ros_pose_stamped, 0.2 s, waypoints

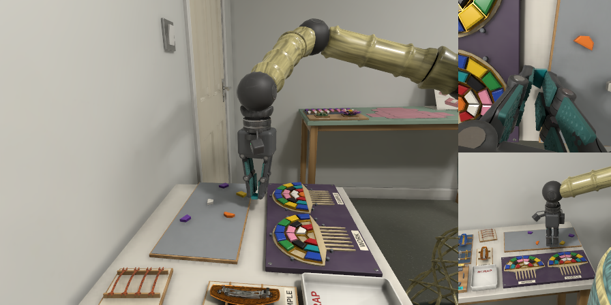R 726 117 57, 1 0 -100, 97 -23 1, 14. Camera 689 742 338, 16 -94 -29, -99 -15 -4
pose: {position: {x: 0.7260, y: 0.1174, z: 0.0567}, orientation: {x: 0.783, y: 0.622, z: 0.003, w: 0.002}}
gripper: {position: 0.0144}

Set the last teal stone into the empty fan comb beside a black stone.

pose: {position: {x: 0.6859, y: 0.1465, z: 0.0581}, orientation: {x: 0.881, y: 0.472, z: 0.001, w: -0.002}}
gripper: {position: 0.0114}
